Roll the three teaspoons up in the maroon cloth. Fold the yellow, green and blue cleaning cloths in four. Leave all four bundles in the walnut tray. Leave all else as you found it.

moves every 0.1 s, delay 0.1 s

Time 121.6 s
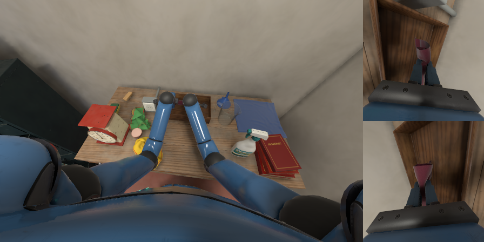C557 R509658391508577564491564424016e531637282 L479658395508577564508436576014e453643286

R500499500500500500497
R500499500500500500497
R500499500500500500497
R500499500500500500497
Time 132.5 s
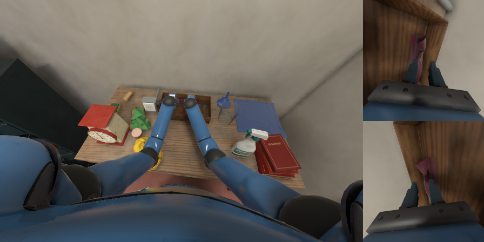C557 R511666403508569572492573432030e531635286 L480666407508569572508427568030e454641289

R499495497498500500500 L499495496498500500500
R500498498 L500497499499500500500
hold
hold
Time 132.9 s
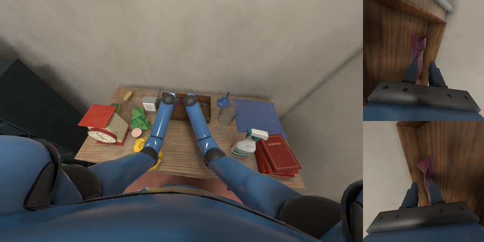C557 R511664402508570570493571430030e531635286 L480664406508570571508429570030e454641290

hold
R500499500 L500499499
R500495500e500496501 L500496499e500496500
R500489500e500490500 L500490500e500490501
R500483500e500483500 L500483500e500483501
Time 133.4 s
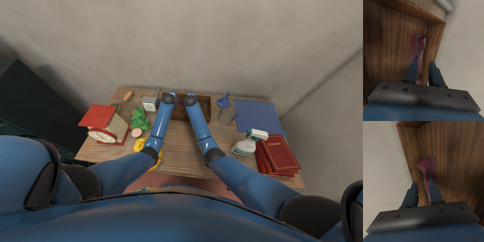C557 R511664402508571570493571430030e531634286 L480664406508571570508429570030e454640290

R500478499e500479500 L500477499e500479501
R500473499e500478501 L500473499e500478501
R500475499e500479501 L500476499e500479501
R500478500e500479501 L500478500e500479501
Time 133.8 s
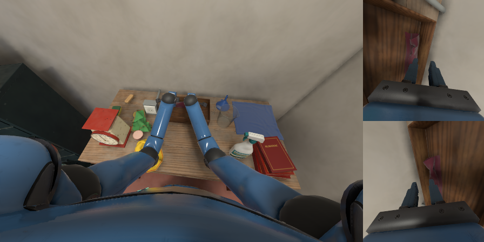C557 R511662402508570571493571430030e531634286 L480662406508570570508429570030e454640290

R500480500e500479500 L500480500e500479501
R500479500e500479500 L500479500e500479501
R500480500e500480500 L500480500e500479500
R500480499e500480500 L500480500e500480501
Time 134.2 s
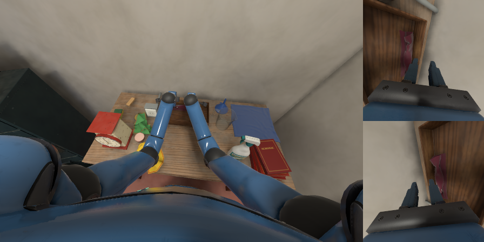C557 R511662402508571570493571430030e531634286 L480662406508571570508429570030e454640290

R500479499e500480500 L500479499e500480500
R500480500e500480500 L500480499e500480500
R500482500e500480500 L500482500e500480500
R500487500e500481499 L500487500e500481499
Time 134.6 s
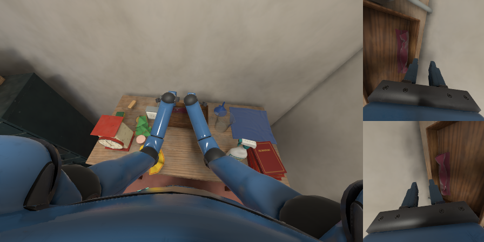C557 R511662402508571570493571430030e531634286 L480662406508571570508429570030e454640290

R500494500
hold
L500499500
hold
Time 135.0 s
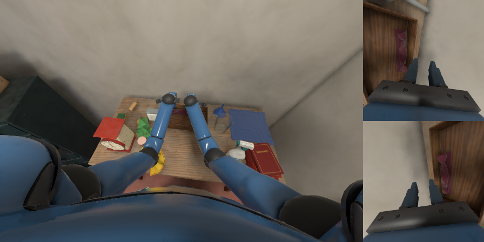C557 R511664402508571570493571430030e531635286 L480664406508571570508429570030e454641290

hold
R501500495 L496500494498500500500
R503500488499500501500 L492502486497500501500
R505502479498500501500 L485504475495500501500
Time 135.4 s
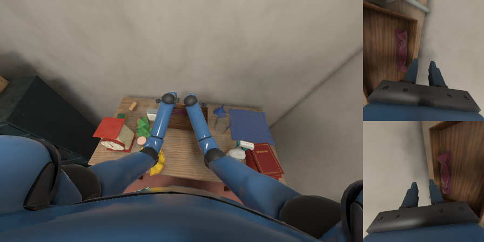C557 R511664400508571570492571430030e532636284 L479664404508572569508430571030e453642288

R508504471498500500500 L479506465493500501500
R509505467497500500500 L477507461492500501500
R509504467497500501500 L476508460492500501500
R509504468497500501500 L476508461492500501500
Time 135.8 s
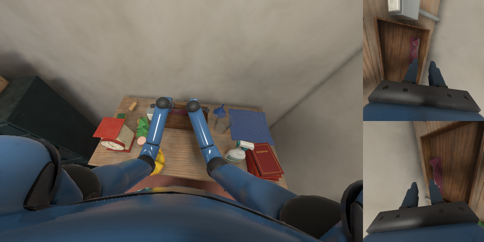C557 R514666390508573568492568427030e534641276 L471667391507578562509437577030e449646280

R509505469497500500500 L477508461491500501500
R509506470497501500500 L477509462491500501500
R509506470 L476511462491500501500
R509506471498500500500 L476514462491500501500
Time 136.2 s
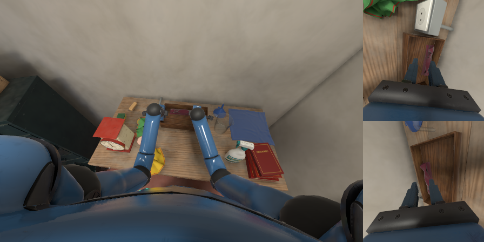C557 R519668374507576564491565424030e539648262 L460671371506586551510449585030e444651267

R509506471497500500500 L476516463490499501500
R510506472497500500500 L476518464490499501500
R510506474498500500500 L476519464490499501500
R510506474498500501500 L476518464490499502500
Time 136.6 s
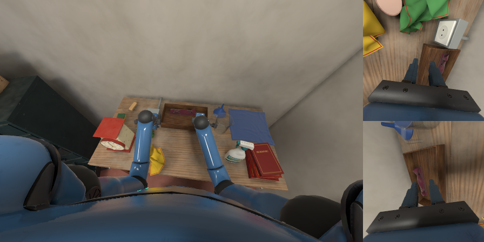C557 R523671361507578562491562422030e543651252 L449679355505592538509462592030e442652257

R510507473497500501500 L477518464490499502500
R510507473 L477518464490499501500
R509506474498500500500 L477517464491499501500
R509506474498499501500 L478517465491499501500
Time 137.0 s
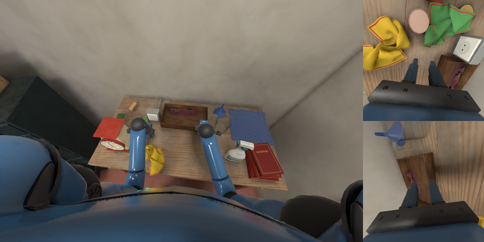C557 R527674349506580559490559420030e547653241 L438687339503597524509476597030e441653247

R508506474498498503500 L479518467491500501500
R506507476499496506500 L483519471492500501500
R504508478500494509500 L488520474493499501500
R502508479501492512500 L491520476494499501500
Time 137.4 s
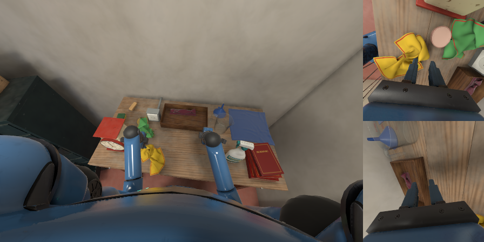C557 R530677339500582558490557419030e549653232 L431694326502599513508487599030e442653242

R501507479502490513500 L492519478494499501500
R501506479502490514500 L493519478494499501500
R501505481502491513500 L494519479495499501500
R501504486501493510500 L495514485496500501500
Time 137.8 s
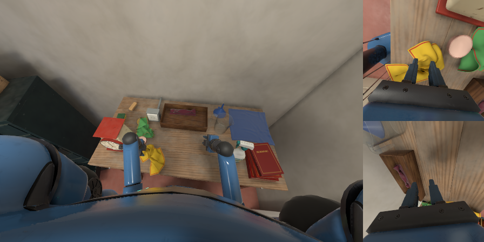C557 R531680329473577557490557418030e548651216 L427704315501600503507497600030e444652235

R500503491500496506500 L496508491
R500501496500498503500 L498504496499500500500
hold
hold
